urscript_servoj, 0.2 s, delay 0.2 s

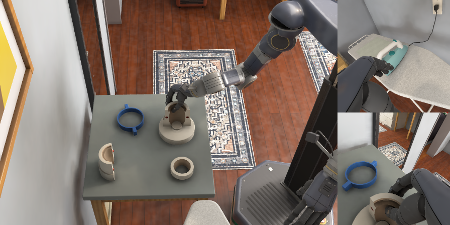R joints 58 25 -63 112 -19 -106 101, 460 -355 107, 43 -2 -90, -6 -100 0, 12, tips 15 33 124, 23 59 125, 6 61 125, -10 43 56, -22 42 51. L joints 63 73 -54 116 52 -96 66, 496 278 313, 25 -23 -94, -87 -47 -12, 96, tips 15 12 123, 21 -106 124, 4 -106 125, -13 -107 122, -28 -104 102. Torso joints 617. Base. Camera 1090 533 1358, -37 -53 -76, -82 57 0
servoj([1.0064, 0.4312, -1.1078, 1.9470, -0.3373, -1.8490, 1.7576]) # right
rq_move(223) # right
set_thumb([0.015, 0.033, 0.124]) # right
set_index([0.023, 0.059, 0.125]) # right
set_middle([0.006, 0.061, 0.125]) # right
set_ring([-0.010, 0.043, 0.056]) # right
set_little([-0.022, 0.042, 0.051]) # right
servoj([1.1007, 1.2825, -0.9450, 2.0297, 0.9118, -1.6737, 1.1535]) # left
rq_move(0) # left
set_thumb([0.015, 0.012, 0.123]) # left
set_index([0.021, -0.106, 0.124]) # left
set_middle([0.004, -0.106, 0.125]) # left
set_ring([-0.013, -0.107, 0.122]) # left
set_little([-0.028, -0.104, 0.102]) # left
set_torso([0.617])
set_base([0.000, 0.000, 0.0000])

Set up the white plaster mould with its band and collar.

servoj([1.0089, 0.4273, -1.1088, 1.9469, -0.3381, -1.8452, 1.7590]) # right
rq_move(201) # right
set_thumb([0.015, 0.028, 0.125]) # right
set_index([0.023, 0.064, 0.125]) # right
set_middle([0.006, 0.066, 0.126]) # right
set_base([0.000, 0.000, 0.0001])
